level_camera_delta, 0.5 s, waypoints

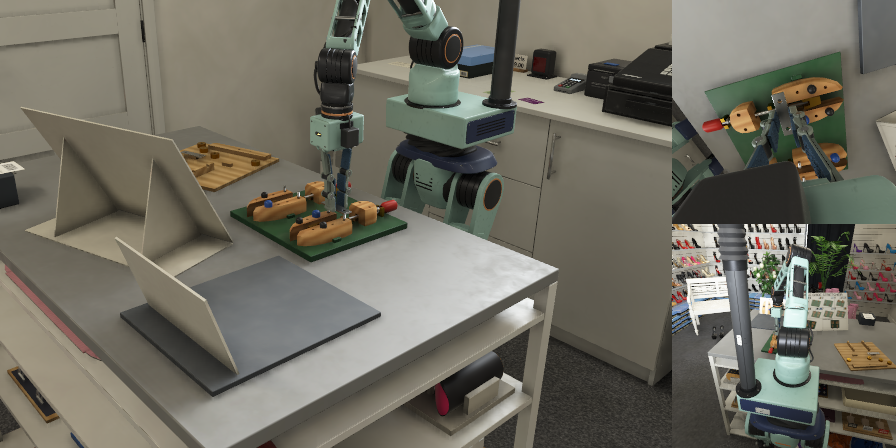R 5 555 1392, 0 100 1, -77 1 -64, 19. Base. Camera 638, 0 40 92, 100 -1 0

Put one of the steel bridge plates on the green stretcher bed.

R500512500500501500491 B500500500
